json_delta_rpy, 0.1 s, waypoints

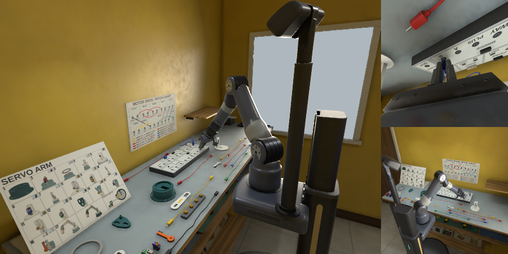R 552 -306 58, 58 -15 -80, 26 96 1, 11. Base. Camera -107 957 606, 49 -83 -27, -87 -50 -3

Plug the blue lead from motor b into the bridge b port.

{"arm": {"position": {"x": -1.7, "y": 1.0, "z": -9.6}, "rotation": {"roll": 0.2, "pitch": 0.6, "yaw": 0.0}, "grip": 0.00}, "base": {"forward": 0.6, "left": -0.4, "turn_left": 0.0}}
